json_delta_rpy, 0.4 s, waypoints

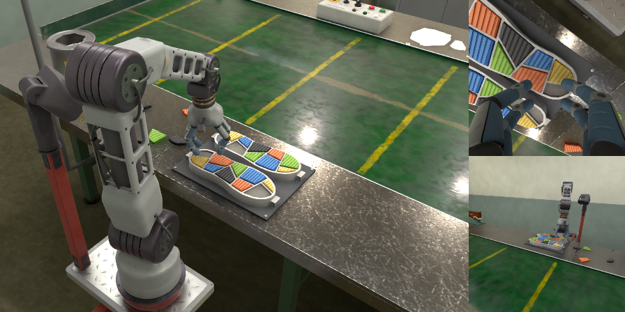R 639 67 71, 8 -2 -100, -55 83 -6, 45, tips 18 -30 146, 18 31 147, -18 31 147, -18 -31 147. Camera -170 -614 879, 63 46 -62, 60 -80 2

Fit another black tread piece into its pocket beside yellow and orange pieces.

{"arm": {"position": {"x": 18.4, "y": 114.7, "z": -6.7}, "rotation": {"roll": -0.1, "pitch": 3.2, "yaw": 37.5}, "thumb": {"thumb_x": 0.0, "thumb_y": 0.5, "thumb_z": 0.3}, "index": {"index_x": 0.0, "index_y": -0.4, "index_z": 0.0}, "middle": {"middle_x": 0.0, "middle_y": -0.6, "middle_z": 0.0}, "ring": {"ring_x": 0.0, "ring_y": 0.6, "ring_z": 0.0}}}
